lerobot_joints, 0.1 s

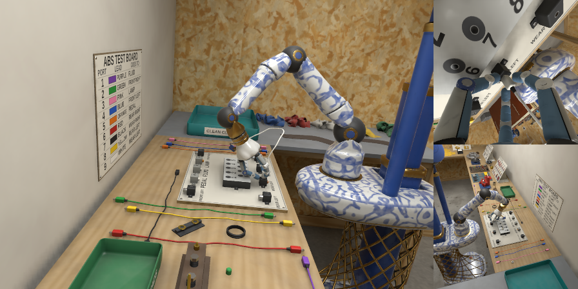R joints 14 40 34 103 -15 79 -162, 371 70 60, -58 -9 -81, -80 -14 58, 26, tips 0 -20 146, 19 11 147, -18 10 146. Torso joints 521. Base. Camera 524 1164 516, 2 -95 -31, -100 -5 8
{"j1.pos": 13.9, "j2.pos": 40.4, "j3.pos": 33.8, "j4.pos": 103.5, "j5.pos": -15.0, "j6.pos": 78.7, "j7.pos": -161.7, "grip.pos": 18, "thumb_x.pos": 0.0, "thumb_y.pos": -20.0, "thumb_z.pos": 146.4, "index_x.pos": 19.0, "index_y.pos": 10.5, "index_z.pos": 146.7, "middle_x.pos": -18.2, "middle_y.pos": 10.5, "middle_z.pos": 146.2, "t1.pos": 521.1, "forward.pos": 0.0, "left.pos": 0.0, "turn_left.pos": 0.0}

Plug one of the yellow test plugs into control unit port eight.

{"j1.pos": 14.0, "j2.pos": 40.4, "j3.pos": 34.3, "j4.pos": 102.7, "j5.pos": -15.3, "j6.pos": 79.6, "j7.pos": -163.1, "grip.pos": 19, "thumb_x.pos": 0.0, "thumb_y.pos": -20.1, "thumb_z.pos": 146.5, "index_x.pos": 19.0, "index_y.pos": 11.0, "index_z.pos": 146.3, "middle_x.pos": -18.4, "middle_y.pos": 10.7, "middle_z.pos": 146.4, "t1.pos": 521.2, "forward.pos": 0.0, "left.pos": -0.2, "turn_left.pos": 0.0}
